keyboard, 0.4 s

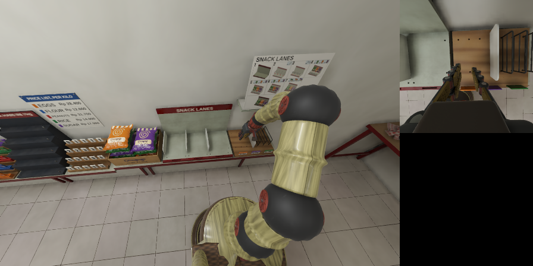R 316 793 566, -3 97 26, 100 1 10, 29. Base. Head -6 53. Camera 1790, 0 80 60, 100 0 0

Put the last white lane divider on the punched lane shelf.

> d84 f2 w7
